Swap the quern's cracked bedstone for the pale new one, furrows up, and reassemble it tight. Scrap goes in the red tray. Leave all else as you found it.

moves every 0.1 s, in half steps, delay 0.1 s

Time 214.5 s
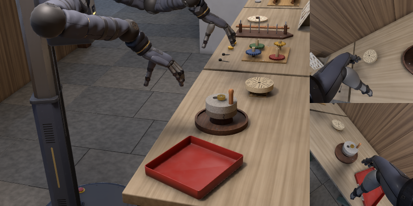C526 R498659616500600500600500503096t515488623i521606624m504606625r487607622l472604602e423583557 L555658701500600500400500497096t515512623i521394624m504394625r487393622l472396602e491629769

hold
B501500495
B504500481
R499500498 B507500462
L500500494 B509500448
B511499440
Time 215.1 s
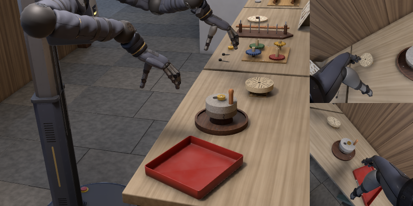C526 R492658607500600500600500493096t515488623i521606624m504606625r487607622l472604602e412583555 L557658686500600500400500507096t515512623i521394624m504394625r487393622l472396602e500629760

B511499440
R498500499 B510499446
L500500503 B508500459
B505500476
R502498504 L501500506
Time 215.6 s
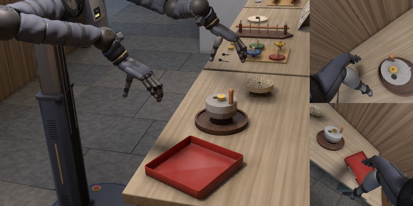C526 R479659591500600500597500476096t515488623i521606624m504606625r487607622l472604602e392582556 L558658657500600500403500524096t515512623i521394624m504394625r487393622l472396602e515629740

hold
L499498504
hold
hold
hold
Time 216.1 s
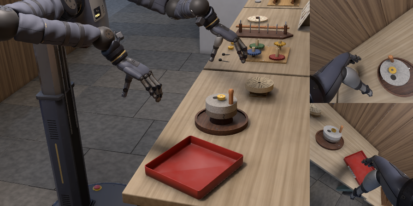C526 R480659592500600500597500476096t515488623i521606624m504606625r487607622l472604602e392583556 L558658658500600500403500524096t515512623i521394624m504394625r487393622l472396602e515629741

hold
hold
hold
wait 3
Li499500500m500510500r500504501
Li497500500m500534493r500524499l501512505
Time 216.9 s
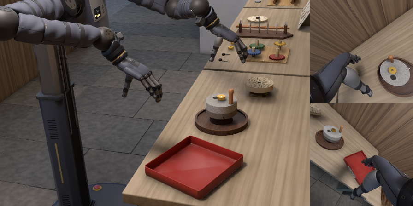C526 R480659592500600500597500476096t515488623i521606624m504606625r487607622l472604602e392583556 L558658658500600500403500524096t515512623i521394624m504394625r487393622l472396602e515629741

Li495500500m501555471r501558481l505543504
Li495500500m502548457r502559455l507562480
Lm502526462r503537451l505549456
Ll503521458
Lm500503492
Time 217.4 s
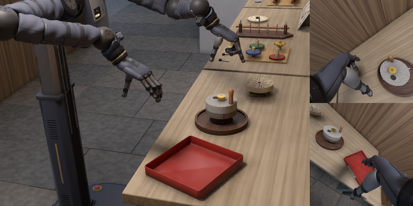C526 R480659592500600500597500476096t515488623i521606624m504606625r487607622l472604602e392583556 L558658658500600500403500524072t515512623i515395624m506456581r490460576l479462574e515629741

Lm500500495l500499492
Lr500499495l500499496
hold
hold
hold
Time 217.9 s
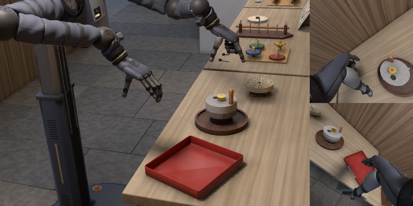C526 R480659592500600500597500476096t515488623i521606624m504606625r487607622l472604602e392583556 L558658658500600500403500524072t515512623i515395624m506456575r490459566l479461560e515629741

hold
hold
Le495510497
Le482534483
Le470552473
Le463556466
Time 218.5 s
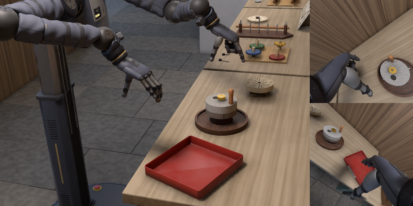C526 R480659592500600500597500476096t515488623i521606624m504606625r487607622l472604602e392583556 L558658658500600500403500524072t515512623i515395624m506456575r490459566l479461560e511635738

Le460554462
Le458550458
Le456544454
Le454538450
Le455532451
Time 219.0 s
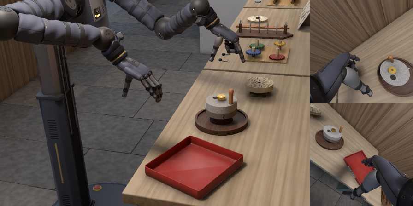C526 R480658592500600500597500476096t515488623i521606624m504606625r487607622l472604602e392583556 L558658658500600500403500524072t515512623i515395624m506456575r490459566l479461560e500648726

hold
hold
hold
hold
L494504498504522491500t500494502i500512502e510500535
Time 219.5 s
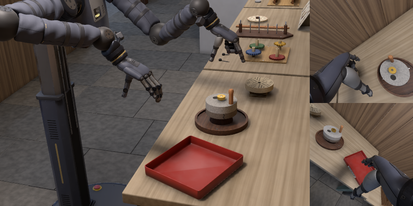C526 R480659592500600500597500476096t515488623i521606624m504606625r487607622l472604602e392583556 L558658658500600500403500524072t515512623i515395624m506456575r490459566l479461560e497650723

L486510496509546479500t500488502i500517502e527494575
L482514498510552478500t500489501i500515501e533486589
L484516499509554479500t500489500i500511500e520490575
L484516499507554478500t500491499i500511500e505498561
L482516495508554477500t500490500i500511500e494510549
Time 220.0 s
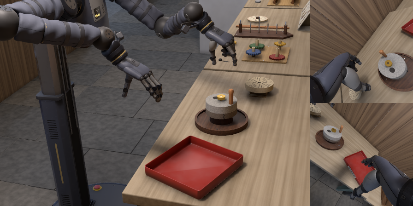C526 R480658592500600500597500476096t515488623i521606624m504606625r487607622l472604602e392583556 L555661658522598504426514566045t515496625i515417626m506456575r490459566l479461560e502649742

L482516495510552478500t500489500i500511500e493508543
L485516497510552478500t500489500i500505500e498500544
L487514498507554478500t500490500i500505500
L486516500509554479500t500502500
L488514500510552478500t501489498i502517496m500500498r500500499l500500499
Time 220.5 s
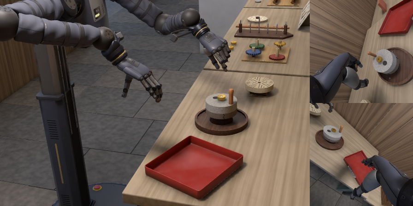C526 R480659592500600500597500476096t515488623i521606624m504606625r487607622l472604602e392583556 L552665656543590496472517594026t515483625i515427626m506456575r490459566l479461560e502648754

L489514498508552477500t500498500i500501500m500500499r500501500l500501500
L489516498508552477500t499495500
L489518498510552478500m500500501
L492516497510552478500
L492516497509554479500r500499500
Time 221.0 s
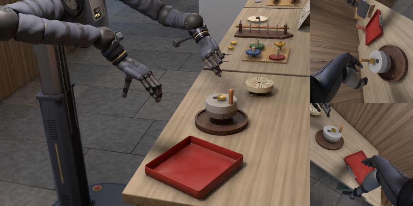C526 R480659592500600500597500476096t515488623i521606624m504606625r487607622l472604602e392583556 L549669655556580479524509597021t515478624i515429626m506456574r490460566l478462560e506640763

L492518497506554480500
L492522495502554479500
L492532490495554482500
L493538486488552485500
L495540482485552486500
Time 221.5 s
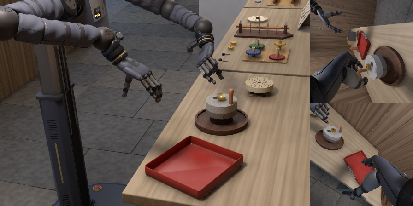C526 R480659592500600500597500476096t515488623i521606624m504606625r487607622l472604602e392583556 L547677652551570450569502573021t515478624i515429626m506456574r490460566l478462560e508637763

L499540480484554485500
L500536478484550487500
L500530481488540490500
L500518488493524493500
hold
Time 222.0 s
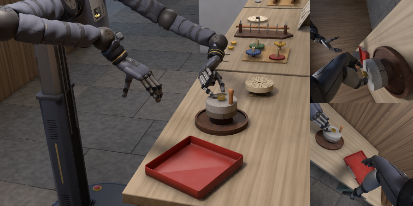C526 R480659591500600500597500476096t515488623i521606624m504606625r487607622l472604602e392583556 L546685646533558425591500541021t515478624i515429626m506456574r490460566l478462560e506644750

hold
hold
hold
hold
hold
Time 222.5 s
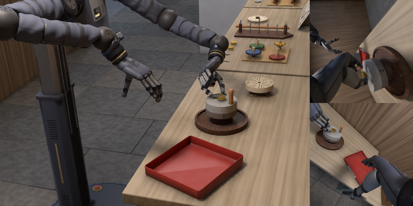C526 R480659592500600500597500476096t515488623i521606624m504606625r487607622l472604602e392583556 L546685646533557425592500540021t515478624i515429626m506456574r490460566l478462560e506644750

hold
Le488516492
Le478528486
Le478528483
Le479524484
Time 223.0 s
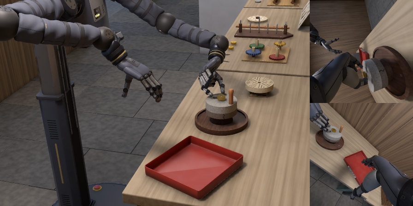C526 R480659592500600500597500476096t515488623i521606624m504606625r487607622l472604602e392583556 L546685646533557425592500540021t515478624i515429626m506456574r490460566l478462560e502648748

hold
hold
hold
hold
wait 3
L505502492
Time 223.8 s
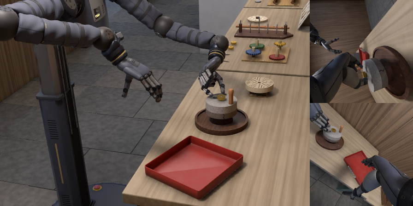C526 R480659592500600500597500476096t515488623i521606624m504606625r487607622l472604602e392583556 L546685646533558425592500540021t515478624i515429626m506456574r490460566l478462560e501650746

L508504484
L508504477
L509504475
L510504478
L508504484
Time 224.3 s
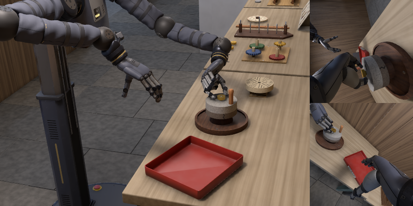C526 R480659591500600500597500476096t515488623i521606624m504606625r487607622l472604602e392583556 L549686640533558425592500540021t515478624i515429626m506456574r490460566l478462560e502648739

hold
L501500498
Lt501495500i500505500
Li500506500
Lt500495500i499506500
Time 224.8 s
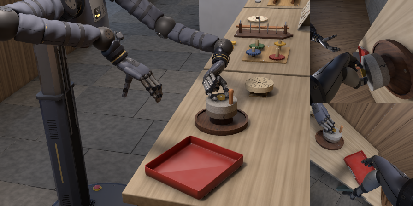C526 R480659592500600500597500476096t515488623i521606624m504606625r487607622l472604602e392583556 L549687639533558425592500540016t515475625i515432626m506456574r490460566l478462560e502648738

Lt500501500i500506500
Lt500490498i501511497r500500499l501499499
Lt503470489i505529488m500500497r500500497l501499498
Lt506454477i509542475l501500497
Lt507451473i509545471m500500497r500500497l500500497
Lt506451473i508546470m500500497r500500497
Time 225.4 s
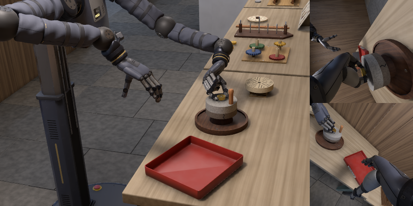C526 R480659591500600500597500476096t515488623i521606624m504606625r487607622l472604602e392583556 L549687639533558425591500540011t516472624i516435625m506456571r490460563l479461557e502648738

Lt506452473m500500497r500500497l501500498
Lt507454474m500500497r500500497l501499498
Li511549470m500500497r500500497l501499498
Lm500500497l500500498
L496498499500498500500t507455475m500500497r500499497l500500498
